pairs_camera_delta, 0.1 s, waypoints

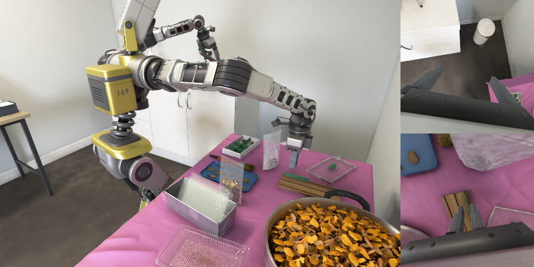R 330 106 815, 3 90 43, 55 -37 75, 16. L 68 -436 1335, 36 72 59, 57 33 -75, 110. Base. Camera 520, -4 -91 -42

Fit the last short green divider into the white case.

R: position x=+2 y=+11 z=+6 rotation rx=-0.1 ry=+0.0 rz=-0.6 | L: position x=+0 y=+0 z=+0 rotation rx=-0.4 ry=+0.1 rz=-0.2 | base forward=+0 left=+0 turn_left=+0.0
